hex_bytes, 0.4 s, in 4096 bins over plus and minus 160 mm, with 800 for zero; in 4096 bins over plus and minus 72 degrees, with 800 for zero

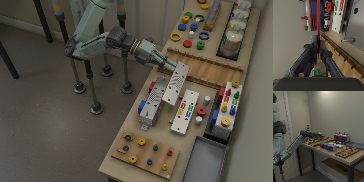R 131 760 723, 88 31 -37, -29 95 12, 4. Base. Camera 889, -1 78 62, 100 1 0

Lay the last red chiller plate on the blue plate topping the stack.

A289DB5D79A48037FCFFD800800800
